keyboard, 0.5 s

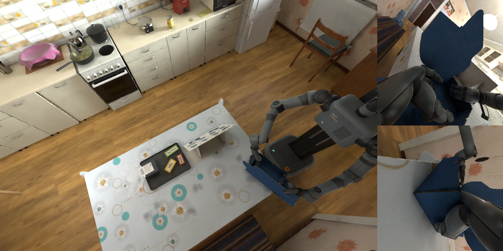R 427 1377 310, -48 74 -46, 64 -6 -76, 4, tips 13 35 122, 24 54 122, 6 57 123, -14 59 121. L 598 1322 179, -44 11 89, 88 -11 46, 51, tips 17 0 123, 28 -92 125, 6 -44 75, -13 -40 67. Base. Camera 1403, -6 89 44, 100 7 0

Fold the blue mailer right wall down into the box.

R> z7 thumb -5 -26 8 index 1 12 3 middle 0 9 2 ring 0 7 1
